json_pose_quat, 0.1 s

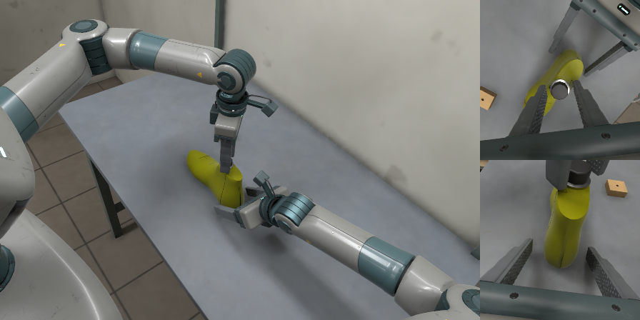R 560 32 29, 21 72 -66, 96 -28 1, 94. L 575 76 142, 0 0 -100, -90 -44 0, 46. Base. Camera 66 -277 803, 58 36 -73, 60 -80 8
{"right": {"position": [0.560, 0.032, 0.029], "rotation": [0.246, -0.728, -0.548, -0.332], "gripper": 0.094}, "left": {"position": [0.575, 0.076, 0.142], "rotation": [0.001, -0.849, 0.529, 0.000], "gripper": 0.046}, "base": [0.000, 0.000, 0.000]}

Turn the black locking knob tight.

{"right": {"position": [0.558, 0.025, 0.035]}, "left": {"position": [0.576, 0.076, 0.153], "gripper": 0.060}}
